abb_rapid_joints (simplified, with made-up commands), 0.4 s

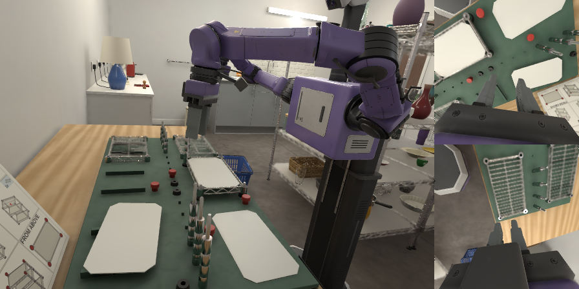R joints 116 72 93 117 -33 -128 0, 443 -296 263, 21 0 -98, 98 3 21, 20. L joints 129 30 52 72 -26 -100 26, 604 224 229, 8 1 -100, 58 82 6, 40. Torso joints 672. Base. Camera 728 832 407, -27 -91 -32, -96 25 10
T_ROB_R: MoveAbsJ [116.2,71.9,92.6,116.9,-32.9,-127.7,0.3], v10, fine, tool0;
T_ROB_R: g_MoveTo 19.8;
T_ROB_L: MoveAbsJ [128.9,29.7,52.0,72.4,-25.8,-100.1,26.0], v10, fine, tool0;
T_ROB_L: g_MoveTo 39.9;
Set_torso [672.4];
Set_base [0.0,0.0,0.0];

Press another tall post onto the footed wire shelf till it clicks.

T_ROB_R: MoveAbsJ [116.1,71.9,92.6,116.9,-32.9,-127.7,0.3], v10, fine, tool0;
T_ROB_L: MoveAbsJ [120.8,37.1,55.1,60.8,-27.8,-107.8,-3.3], v300, fine, tool0;
